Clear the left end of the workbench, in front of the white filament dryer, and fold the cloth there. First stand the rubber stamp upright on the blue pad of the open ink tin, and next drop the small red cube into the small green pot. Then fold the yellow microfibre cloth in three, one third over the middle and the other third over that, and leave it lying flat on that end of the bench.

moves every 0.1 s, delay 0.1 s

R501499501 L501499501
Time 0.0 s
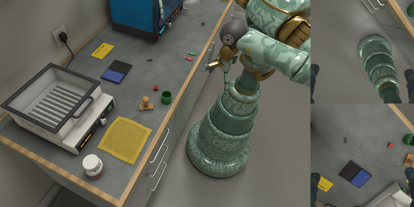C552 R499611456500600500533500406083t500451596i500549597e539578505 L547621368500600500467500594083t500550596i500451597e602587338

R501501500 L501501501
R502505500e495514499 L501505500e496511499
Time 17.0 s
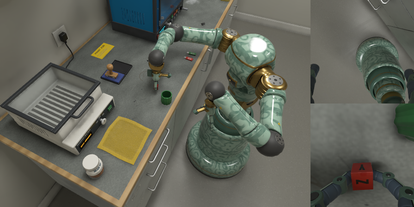C552 R498683420500600500489500401014t500487596i500513596e521650478 L547676368500600500467500594083t500550596i500451597e593658333

R520474473500501500500
R523476470
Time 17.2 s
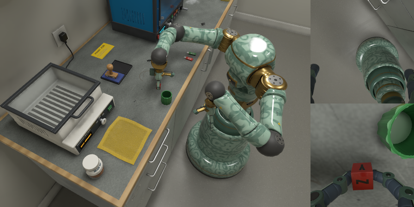C552 R502677414500600500488500401014t500487596i500513596e521647472 L547676368500600500467500594083t500550596i500451597e593658333

R521484473
R515495480e504495480
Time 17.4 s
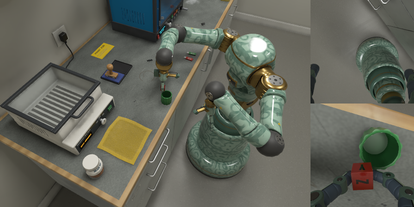C552 R507674407500600500488500401014t500487596i500513596e523645467 L547676368500600500467500594083t500550596i500451597e593658333

R509502489e502499488
Re501500496
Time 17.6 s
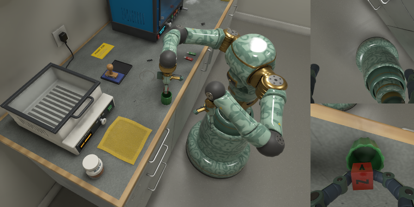C552 R509674404500600500488500401014t500487596i500513596e523645464 L547676368500600500467500594083t500550596i500451597e593658333

R502500500
R501499501
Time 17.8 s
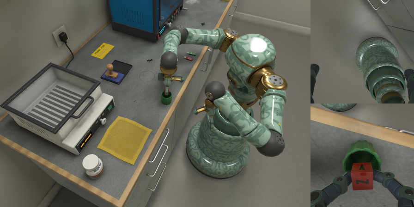C552 R509674404500600500488500401014t500487596i500513596e523645464 L547676368500600500467500594083t500550596i500451597e593659333

hold
R500501502
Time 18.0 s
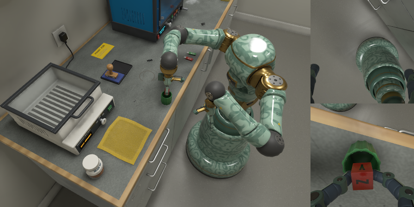C552 R509674404500600500488500401014t500487596i500513596e523644464 L547676368500600500467500594083t500550596i500451597e593658333

R500504502
R501506502t500510496i500485494
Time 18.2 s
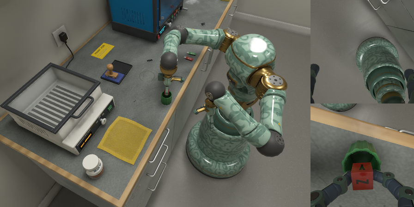C552 R509675404500600500488500401014t500487596i500513596e523645464 L547676368500600500467500594083t500550596i500451597e593658333

R501505501t500499500i500499500
R501503501t500498500i500502500
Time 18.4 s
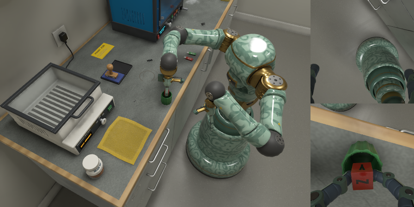C552 R509676404500600500488500401016t500487596i500513596e523646464 L547676368500600500467500594083t500550596i500451597e593658333

Rt500496500i500504500
hold
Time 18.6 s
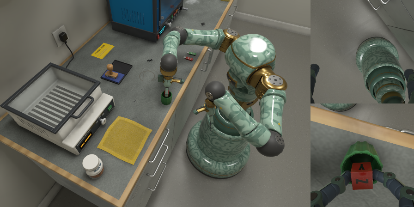C552 R509677404500600500488500401019t500485596i500515596e523646464 L547676368500600500467500594083t500550596i500451597e593658333

hold
Rt500499500i500502500
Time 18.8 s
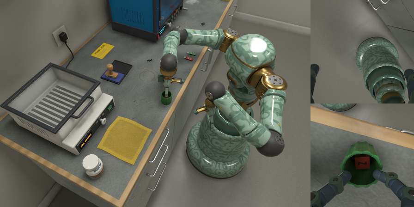C552 R509677404500600500488500401023t500483596i500517596e523646464 L547676368500600500467500594083t500550596i500451597e593658333

Rt500499500
Rt500499500
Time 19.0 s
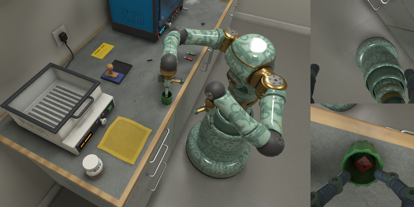C552 R509677404500600500488500401024t500482596i500518596e523646464 L547676368500600500467500594083t500550596i500451597e593658333

Rt500499500i500501500
hold
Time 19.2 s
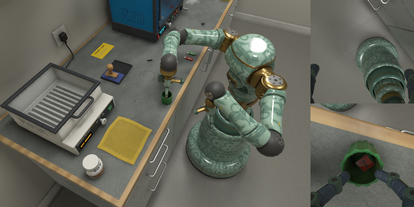C552 R509677404500600500488500401025t500482596i500518596e523646464 L547676368500600500467500594083t500550596i500451597e593658333

R501494503 L497500502500501501500t500491500i500512500
R501483506 L488501502500504504500t500488500e495497502
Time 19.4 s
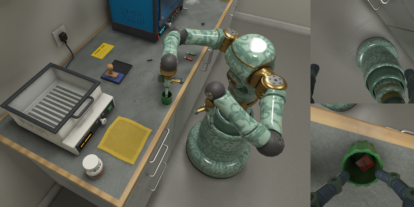C552 R509676404500600500488500401026t500481596i500518596e523645465 L546676368500600500467500595083t500548597i500453597e592659333

R499478518 L478502502500506506500t500489500i500511500e493493503
R497479536e501486531 L470503503500508508500t500491499i500510499e489492506
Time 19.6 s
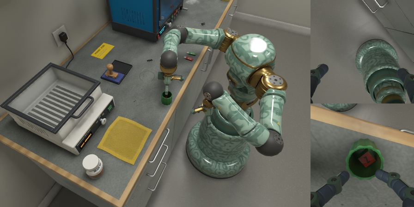C552 R509671407500600500488500401026t500481596i500518596e523643467 L541677368495600501472498596066t500539597i500462597e591657334

R496483549e501488543 L465503503500510510500t500493500i500511500e485497506
R496484553e504489545 L463503503500511511500t500494500i500511500
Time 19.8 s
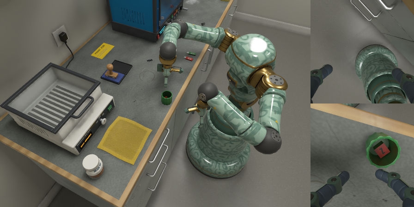C552 R508668417500600500488500401026t500481596i500518596e523640477 L533677369488599501479496598055t500534596i500468597e588656335

R496484552e508489544 L462504503500510511500t500495500i500512500
R496484552e512489543 L462504503500510511500t500494500i500511500
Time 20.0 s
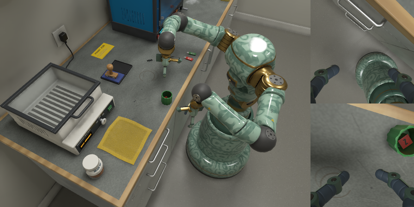C552 R507664429500600500488500401026t500481596i500518596e525637487 L525678369480598503487495599046t500531597i500474597e584657337

R496484552e514493541 L462505502500511511500t500493500i500505500
R496484552e516494538 L462504502500511511500t500493500i500504500
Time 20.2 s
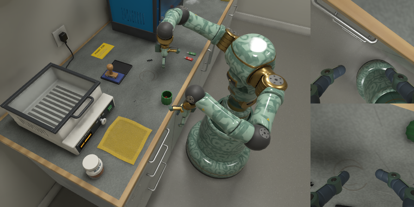C552 R506661440500600500488500401026t500481596i500518596e528635496 L516680370473596505496494600037t500527597i500480597e581658339

R496485551e517496535 L462504502500510511500t500496500
R496486550e517497531 L462504502500510511500t500495500
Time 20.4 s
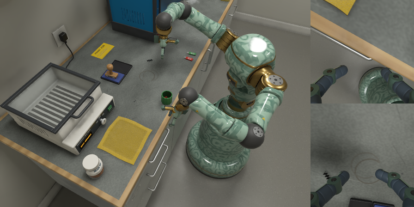C552 R504658451500600500488500401026t500481596i500518596e532634505 L507680370465594507505494600032t500523597i500481597e577659341

R497490543e515499525 L463505502500510510500t500498499i500503499e480510515
R498494531e510502517 L463504502500510510500t500492498i500512496
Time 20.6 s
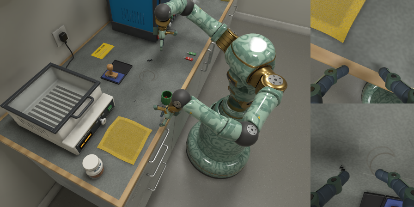C552 R503655461500600500488500401026t500481596i500518596e536634511 L499682370459591510513495599029t500521596i500482597e573661344

R499498518e505503509 L463505502500511511500t500497500i500501500
R500499508 L463505501500511511500t500494499i500507498
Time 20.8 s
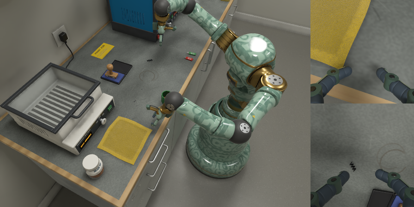C552 R503655466500600500488500401026t500481596i500518596e538635514 L490683371453587514521496598019t500517595i500488595e569662348

L466506501500509510500t500501501i500494502
L471507501500507508500
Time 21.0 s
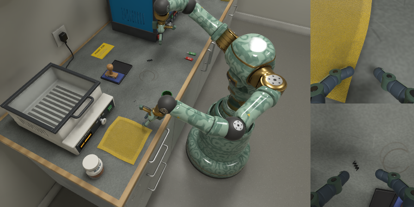C552 R503655466500600500488500401026t500481596i500518596e538635514 L482684371448583517529498596018t500516596i500488595e565664352

R502499499 L477509501500506506500
L484509501500504504500
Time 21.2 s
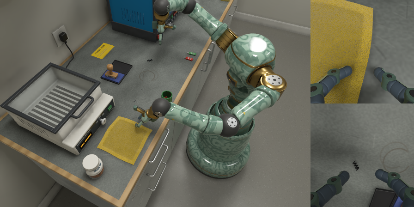C552 R503655466500600500488500401026t500481596i500518596e538635514 L476686371445581520533499594024t500518596i500483597e562665356

L491506501500502502500i500499500
hold
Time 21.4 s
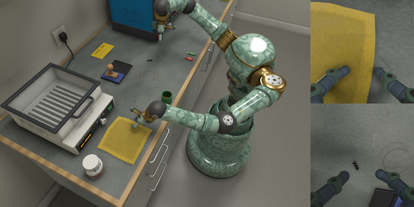C552 R503655466500600500488500401026t500481596i500518596e538635514 L473688372444580521535500594025t500518596i500482597e560665358

hold
hold
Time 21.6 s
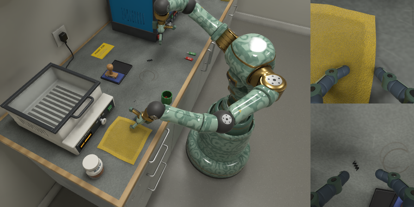C552 R503655466500600500488500401026t500481596i500518596e538635514 L473688372444580521535500594025t500518596i500482597e560665358

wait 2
R502499499 L503498499
R502499498
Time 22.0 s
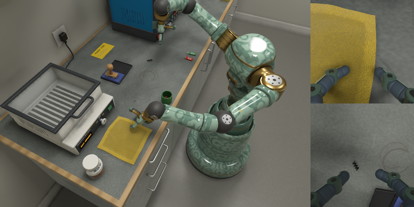C552 R503655466500600500488500401026t500481596i500518596e538635514 L473688372444580521535500594025t500518596i500482597e560665358

L503498500
hold
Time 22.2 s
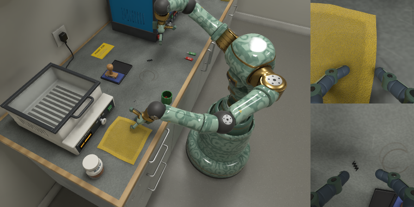C552 R503655466500600500488500401026t500481596i500518596e538635514 L474688371444580521535500594025t500518596i500482597e560665358

hold
hold
L503502502
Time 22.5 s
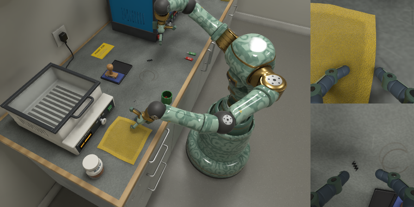C552 R503655466500600500488500401026t500481596i500518596e538635514 L474688371444580521535500594025t500518596i500482597e560665358

L504504503
L504505501
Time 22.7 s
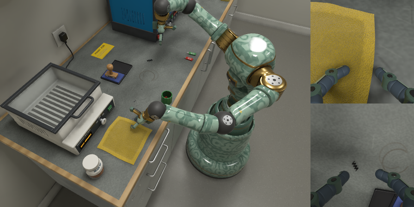C552 R503655466500600500488500401026t500481596i500518596e538635514 L474689372444580521535500594025t500518596i500482597e561666357

L503505500
L502505500
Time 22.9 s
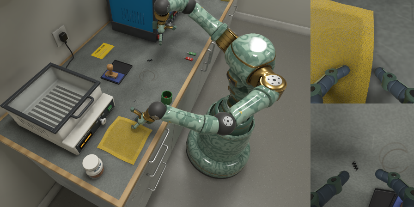C552 R503655466500600500488500401026t500481596i500518596e538635514 L474690372444580521535500594025t500518596i500482597e561667357

L502506500
L502506500
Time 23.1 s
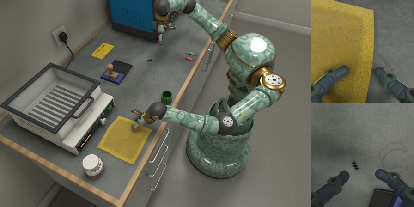C552 R503655466500600500488500401026t500481596i500518596e538635514 L474690372443580521535500594026t500518596i500481596e561667357

Lt500497500i500504501
L501506499t500493498i500511498
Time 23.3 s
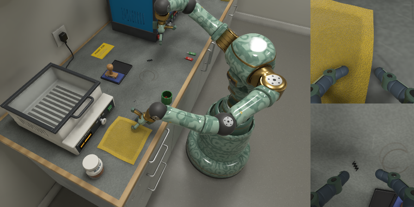C552 R503655466500600500488500401026t500481596i500518596e538635514 L474690372443579521535501594026t500518596i500481596e561667357

L501507499t500483493i500524490
L502506500t500475486i500535478
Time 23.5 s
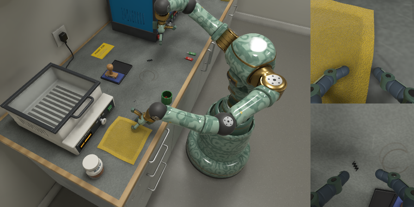C552 R503655466500600500488500401026t500481596i500518596e537635513 L474690372443580521535501594013t500511594i500488594e561667357

L502503500t500474482i500535471
L502502499t500478485i500528477
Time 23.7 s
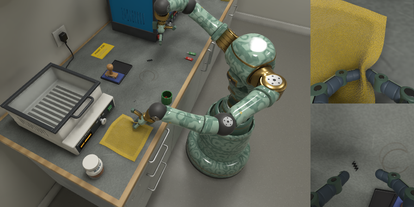C552 R503655466500600500488500401026t500481596i500518596e537635513 L474691372444580521535500594001t500506592i500495591e561667357

L502504499i500528477
L502503499
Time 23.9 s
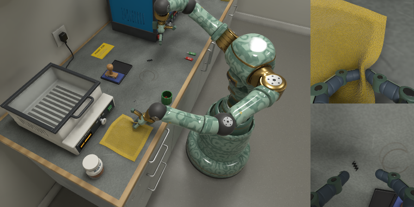C552 R503655466500600500488500401026t500481596i500518596e538635513 L474691372443580521535500594000t500506592i500494592e561667357

L502503499500500500500i500529476
Lt500478484
hold
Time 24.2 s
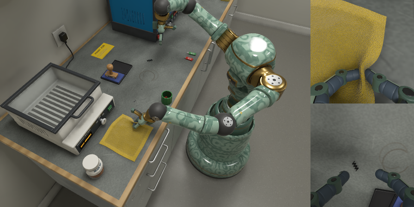C552 R503655466500600500488500401026t500481596i500518596e538635513 L474691372443579521535500594000t500506592i500495592e561667357

hold
L506500508
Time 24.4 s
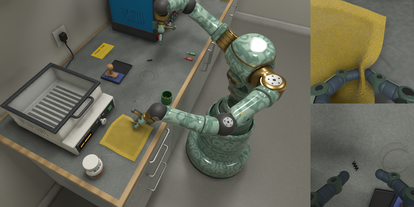C552 R503655466500600500488500401026t500481596i500518596e538635513 L474691372443579521535500594000t500505593i500494592e561667357

L511496518i500530475
L513494524
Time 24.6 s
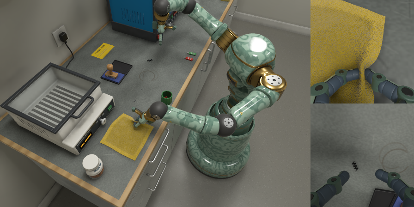C552 R503655466500600500488500401026t500481596i500518596e538635513 L476690376443580521535500594000t500505593i500494592e562668355

L514494526t500480486i500528478
L514496526t500485492i500522487
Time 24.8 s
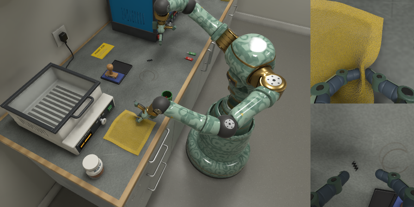C552 R503655466500600500488500401026t500481596i500518596e538635514 L479689382443580521535500594000t500506593i500495593e563668355

L513497526t500490496i500514494
L513498527
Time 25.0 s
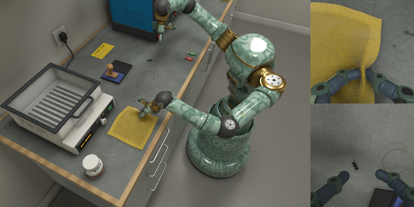C552 R503655466500600500488500401026t500481596i500518596e538635514 L482689387443580521535500594001t500507594i500495594e563668354

L513497525501500500500t500488494i500515492
L509493516506497499500
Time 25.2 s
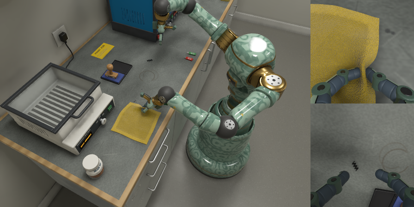C552 R503655466500600500488500401026t500481596i500518596e538635514 L484688393443580521535500594001t500507595i500495594e563669355

L504489505511495499500
L500487497514493499500
